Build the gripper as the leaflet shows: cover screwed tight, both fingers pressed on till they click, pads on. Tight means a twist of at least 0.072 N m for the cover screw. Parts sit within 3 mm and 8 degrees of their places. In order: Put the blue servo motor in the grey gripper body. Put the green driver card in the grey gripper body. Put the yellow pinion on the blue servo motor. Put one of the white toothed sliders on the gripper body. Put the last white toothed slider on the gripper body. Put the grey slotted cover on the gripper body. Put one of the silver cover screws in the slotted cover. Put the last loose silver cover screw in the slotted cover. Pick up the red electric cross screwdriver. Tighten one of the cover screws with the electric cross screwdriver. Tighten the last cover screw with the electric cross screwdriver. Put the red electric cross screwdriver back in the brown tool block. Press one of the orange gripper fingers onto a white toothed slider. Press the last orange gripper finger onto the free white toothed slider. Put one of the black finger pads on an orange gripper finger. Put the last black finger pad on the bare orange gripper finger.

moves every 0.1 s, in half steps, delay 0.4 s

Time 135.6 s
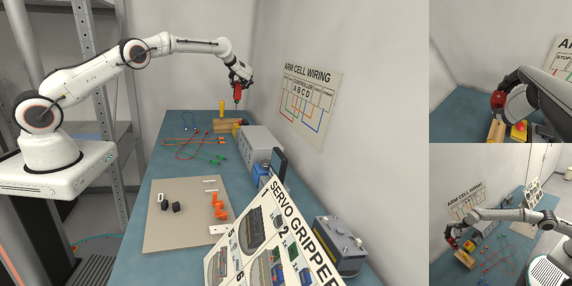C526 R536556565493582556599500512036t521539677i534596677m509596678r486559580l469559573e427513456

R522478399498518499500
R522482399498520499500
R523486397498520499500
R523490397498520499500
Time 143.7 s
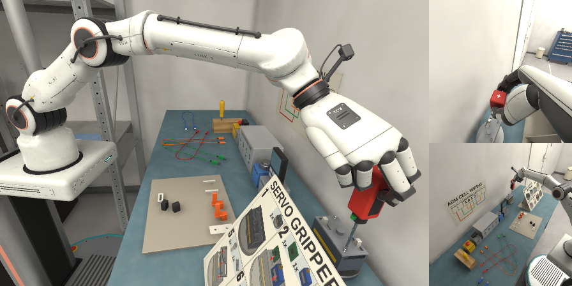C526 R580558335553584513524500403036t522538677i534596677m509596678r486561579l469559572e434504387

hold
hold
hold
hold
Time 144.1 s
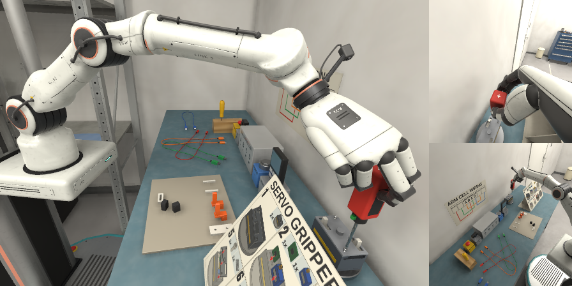C526 R580558335553584513524500403036t522538677i533596677m509596678r486561579l469559572e434504387

hold
hold
hold
hold
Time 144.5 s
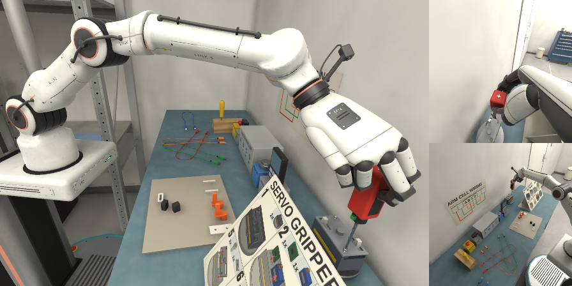C526 R580558335553584513524500403036t522538677i533596677m509596678r486561579l469559572e434504387

hold
hold
hold
hold
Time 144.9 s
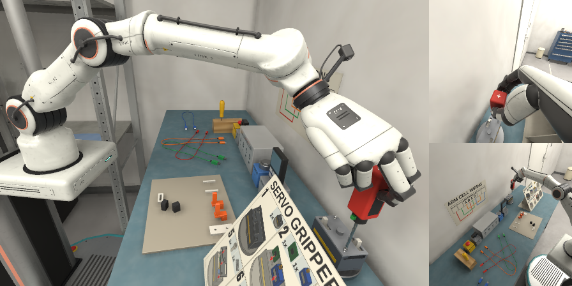C526 R580559335553584513524500403036t522538677i533596677m509596678r486561579l469559572e435504387

R497508501
hold
hold
hold
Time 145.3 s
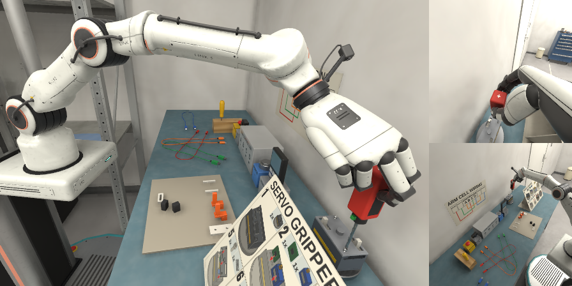C526 R580559335553584513524500403036t522538677i533596677m509596678r486561579l469559572e435504387

hold
hold
hold
hold
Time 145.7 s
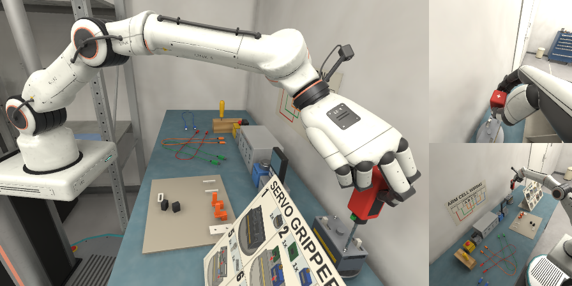C526 R580559335553584513524500403036t522538677i533596677m509596678r486561579l469559572e435504387

hold
hold
hold
R497508501t500526492i499488497
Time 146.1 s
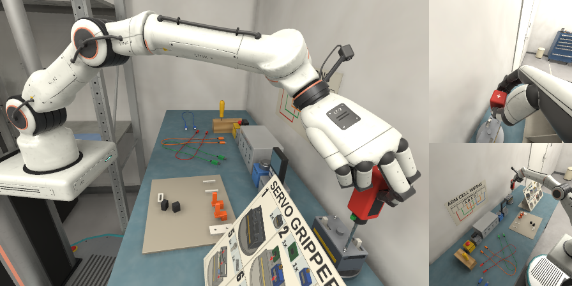C526 R580559335553584513524500403036t522538677i533596677m509596678r486561579l469559572e435504387

hold
hold
hold
hold
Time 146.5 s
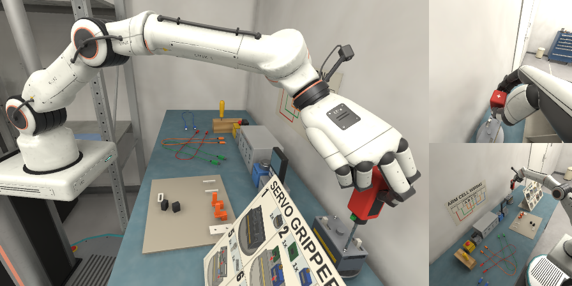C526 R580559335553584513524500403036t522538677i533596677m509596678r486561579l469559572e435504387

hold
hold
hold
hold
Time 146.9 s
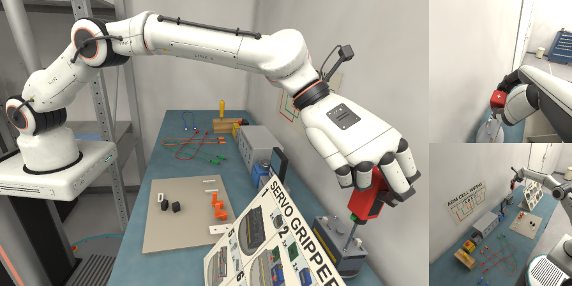C526 R580559335553584513524500403036t521538676i534596677m509596678r486561579l469559572e435504387

R496508500
hold
hold
hold
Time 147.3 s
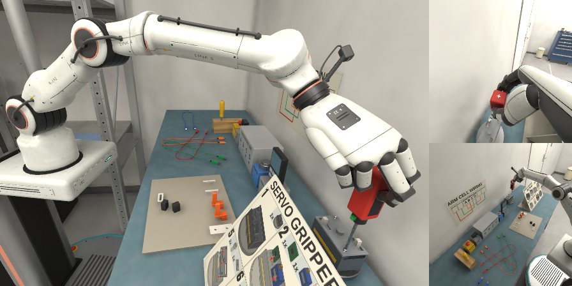C526 R580559335553584513524500403036t521538676i534596677m509596678r486561579l469559572e435504387

hold
hold
hold
hold
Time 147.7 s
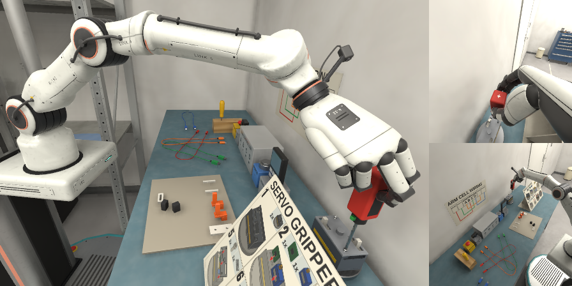C526 R580559335553584513524500403036t521538676i534596677m509596678r486561579l469559572e434504387

hold
hold
hold
hold
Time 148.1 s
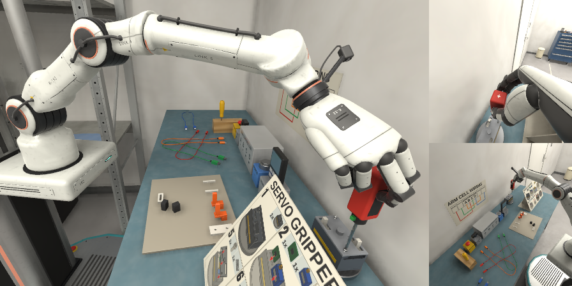C526 R580559335553584513524500403036t521538676i534596677m509596678r486561579l469559572e434504387

hold
hold
hold
hold
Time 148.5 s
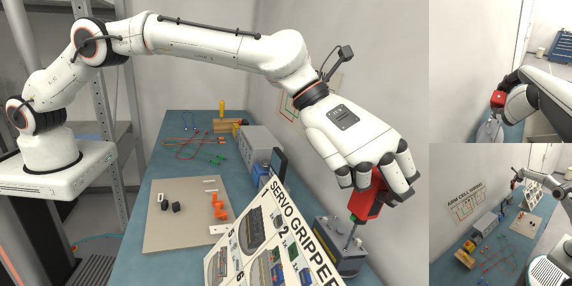C526 R580559335553584513524500403036t521538676i534596677m509596678r486561579l469559572e434504387

hold
hold
hold
R497508501
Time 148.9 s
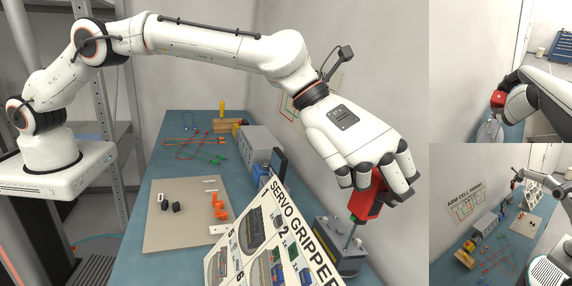C526 R580559335553584513524500403036t521538676i534596677m509596678r486561579l469559572e434504387

hold
hold
hold
hold
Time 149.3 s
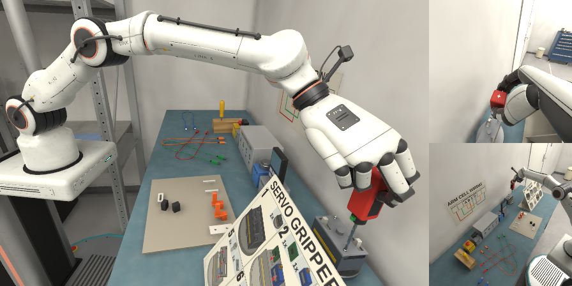C526 R580559335553584513524500403036t521538676i534596677m509596678r486561579l469559572e434504387

hold
hold
hold
hold
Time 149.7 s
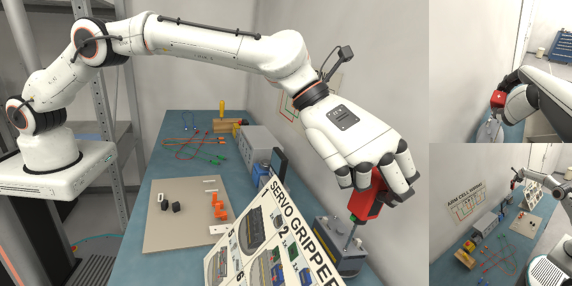C526 R580559335553584513524500403036t521538676i534596677m509596678r486561579l469559572e434504387

hold
hold
hold
hold
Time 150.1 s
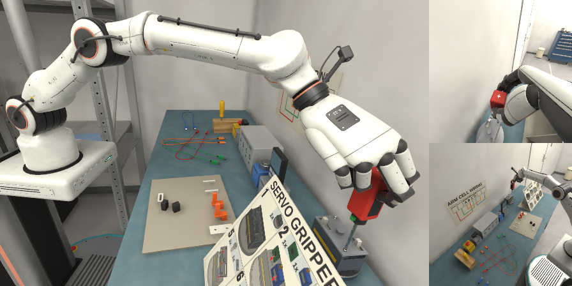C526 R580559335553584513524500403036t521538676i534596677m509596678r486561579l469559572e434504387

hold
hold
hold
R498508499
